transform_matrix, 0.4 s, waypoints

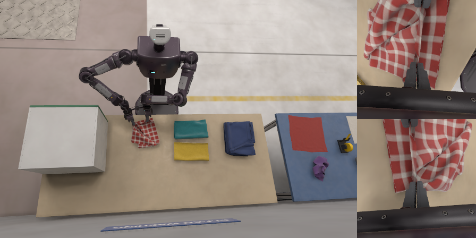R 398 -209 873, 47 28 -84, 82 22 53, 2. L 368 -96 872, 55 -2 -84, -82 -22 -53, 2. Base. Camera 987 -37 2686, -33 11 -94, 4 99 10
right matrix: -0.331 0.821 0.466 0.398 0.934 0.215 0.285 -0.209 0.133 0.529 -0.838 0.873; gripper: 0.002
left matrix: 0.172 -0.820 0.546 0.368 -0.976 -0.217 -0.018 -0.096 0.133 -0.530 -0.838 0.872; gripper: 0.002
base: 0.000 0.000 0.000

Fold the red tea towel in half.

right matrix: -0.331 0.820 0.467 0.398 0.934 0.215 0.285 -0.209 0.133 0.530 -0.837 0.889; gripper: 0.000
left matrix: 0.172 -0.819 0.547 0.368 -0.976 -0.217 -0.018 -0.096 0.133 -0.531 -0.837 0.888; gripper: 0.000
